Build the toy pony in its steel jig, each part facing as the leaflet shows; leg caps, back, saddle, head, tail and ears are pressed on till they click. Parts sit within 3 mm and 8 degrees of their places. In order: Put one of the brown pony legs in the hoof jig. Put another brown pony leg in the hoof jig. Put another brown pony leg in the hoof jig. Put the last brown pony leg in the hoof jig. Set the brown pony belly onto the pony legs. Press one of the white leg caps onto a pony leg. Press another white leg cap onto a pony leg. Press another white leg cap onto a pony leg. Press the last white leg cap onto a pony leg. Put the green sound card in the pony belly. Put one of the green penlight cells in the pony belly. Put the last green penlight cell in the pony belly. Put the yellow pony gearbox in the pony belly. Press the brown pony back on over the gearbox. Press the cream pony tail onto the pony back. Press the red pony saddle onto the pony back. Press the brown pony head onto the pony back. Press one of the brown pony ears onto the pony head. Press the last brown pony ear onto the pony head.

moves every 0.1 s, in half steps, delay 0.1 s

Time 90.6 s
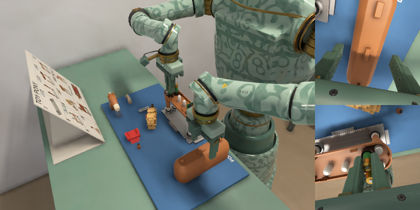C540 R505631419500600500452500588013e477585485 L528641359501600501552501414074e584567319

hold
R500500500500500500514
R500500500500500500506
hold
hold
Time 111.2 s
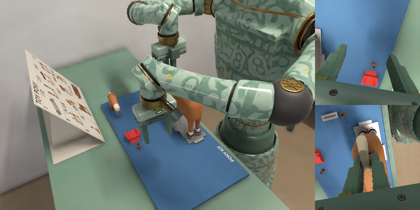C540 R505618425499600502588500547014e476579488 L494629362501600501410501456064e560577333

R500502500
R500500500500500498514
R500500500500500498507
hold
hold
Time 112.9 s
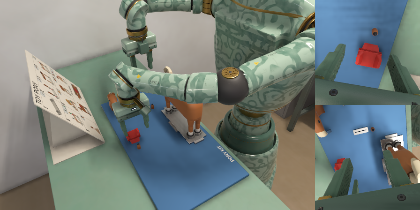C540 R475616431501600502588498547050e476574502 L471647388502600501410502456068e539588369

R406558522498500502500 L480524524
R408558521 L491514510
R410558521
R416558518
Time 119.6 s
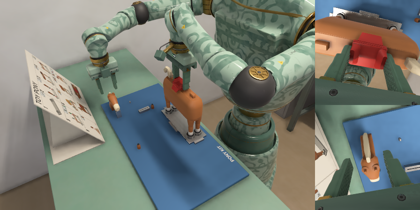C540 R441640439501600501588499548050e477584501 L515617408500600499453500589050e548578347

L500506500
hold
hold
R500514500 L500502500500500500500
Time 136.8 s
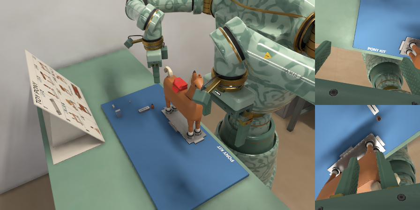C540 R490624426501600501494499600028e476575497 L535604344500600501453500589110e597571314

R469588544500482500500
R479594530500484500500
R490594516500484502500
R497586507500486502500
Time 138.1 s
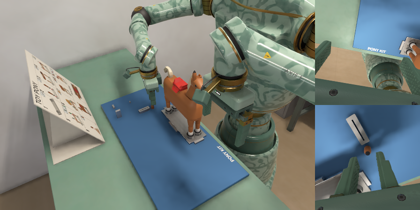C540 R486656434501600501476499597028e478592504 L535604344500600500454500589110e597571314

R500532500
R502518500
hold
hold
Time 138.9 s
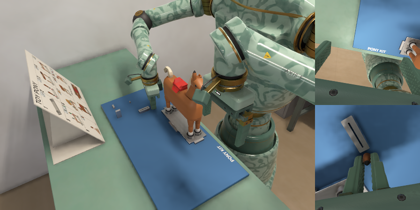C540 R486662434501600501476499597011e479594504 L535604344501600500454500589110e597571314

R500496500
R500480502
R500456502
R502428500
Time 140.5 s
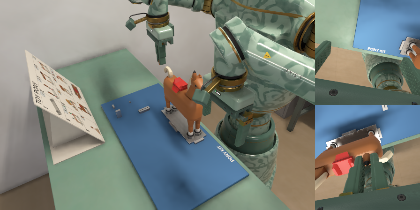C540 R500599418500600501460499592011e478558487 L535604344501600500454500589110e597571314

R573458427500470498500
R576466423498470498500
R576472423498470500500
R571480427498474500500
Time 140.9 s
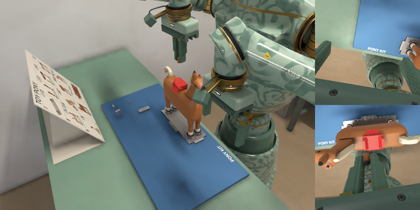C540 R517590400500600501438499579011e488548464 L535604344501600500454500589110e597571314

R563490437498480500500
R542508457
R520518476498496498500
R507514493e498520488
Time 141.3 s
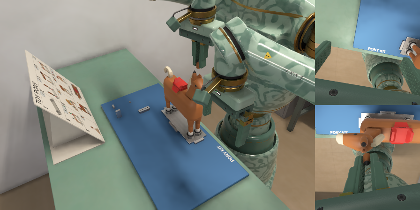C540 R527590390500600501431500572011e495548454 L535604344500600500454500589110e597571314

R502506500
hold
hold
hold
hold
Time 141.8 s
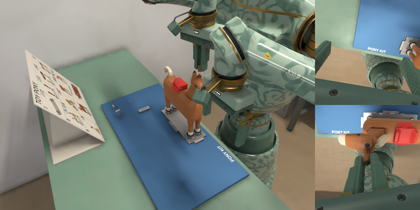C540 R527591390501600500431500572011e494550453 L535604344501600500453500589110e597571314

hold
R500498502
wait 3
R500508500
R500516500500502502500
R500520502
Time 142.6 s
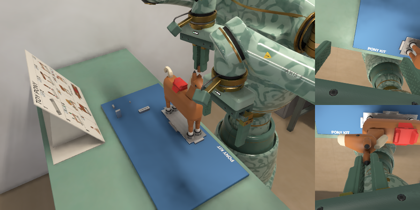C540 R527592390501600500431500573011e494550453 L535604344500600500453500589110e597571314

R500516502
R500514502
R500512500
R500508500
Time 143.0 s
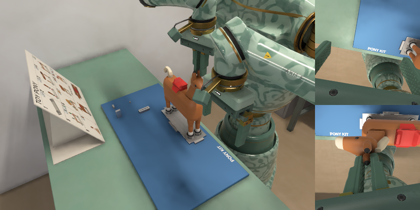C540 R527596390500600500432500573011e493552453 L535604344500600500453500589110e597571314

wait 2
R500502502
R500500502500500498514
R500500502500500498506
hold
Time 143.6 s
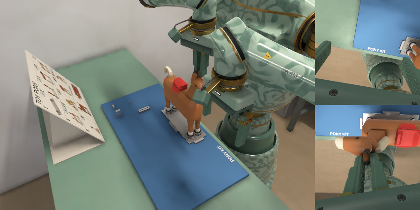C540 R527596390501600500432500573025e493553453 L535604344501600500454500589110e597571314

hold
R502496500
R500480500
R499464504
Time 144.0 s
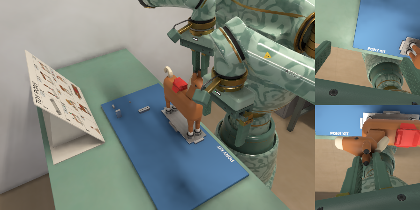C540 R527595390501600500432500573017e493552453 L535604344500600500454500589110e597571314

R487454518
R472456537
R453466560
R442478576500500500540
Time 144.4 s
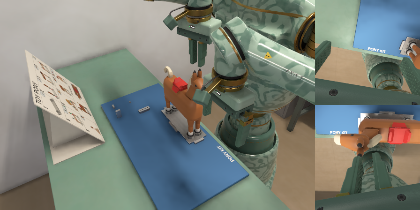C540 R524587394501600500432501573017e492547457 L535604344500600501453500589110e597571314

R435488586500500500540
R433494588502500500540
R433498588502500500540
R433502586502500502540e477510595
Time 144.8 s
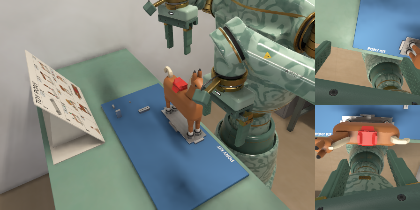C540 R510584410501600500432501573060e484546476 L535604344500600501454500589110e597571314

R433506586502500502521
R433508586
R433506588
R433508588
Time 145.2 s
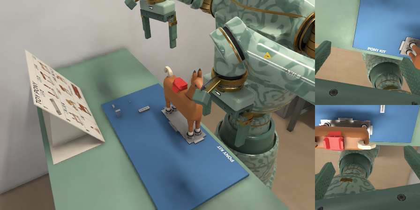C540 R494586430501600500432501573110e480549502 L535604344500600501454500589110e597571314

R433508588
R433508586
R436508581
R443506574
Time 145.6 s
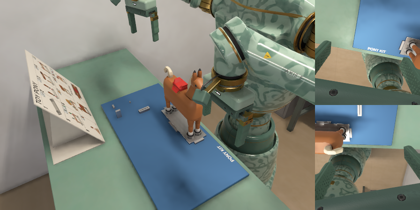C540 R480587448501600500432501573110e483551520 L535604344500600501454500589110e597571314

R456506556
R470504537
R485502519
hold
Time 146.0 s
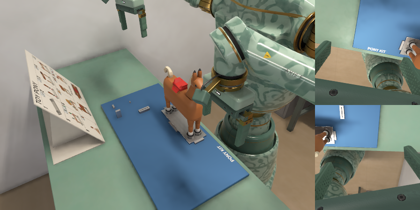C540 R472588459501600500432501573110e486552527 L535604344500600500453500589110e597571314

hold
hold
hold
hold
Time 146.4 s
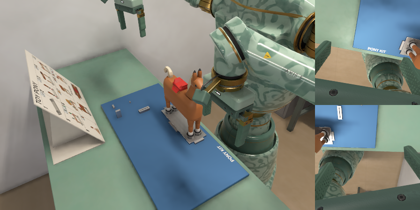C540 R472589459501600501432500573110e486552527 L535604344501600500453500589110e597571314

hold
hold
hold
hold
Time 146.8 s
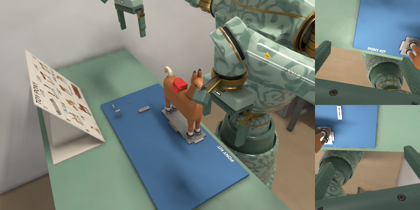C540 R472589459501600501432500573110e486552527 L535604344501600500454500589110e597571314

done
